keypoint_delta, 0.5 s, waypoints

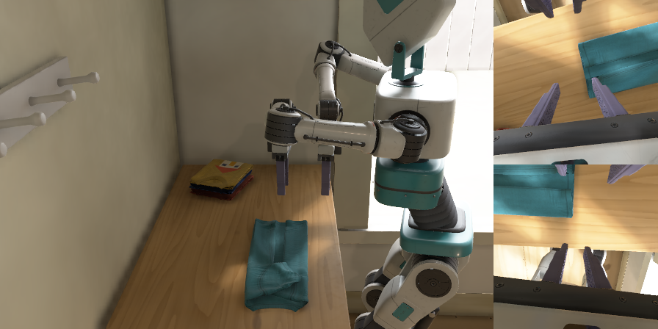R 220 767 1527, -1 100 -4, 20 4 98, 33. L 86 766 1553, 0 100 -4, -19 -4 -98, 66. Base. Camera 887, -2 40 92, 100 4 0

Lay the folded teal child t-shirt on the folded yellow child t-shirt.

R502500500498500501499500501 L501500501498499499500500498 B566504559
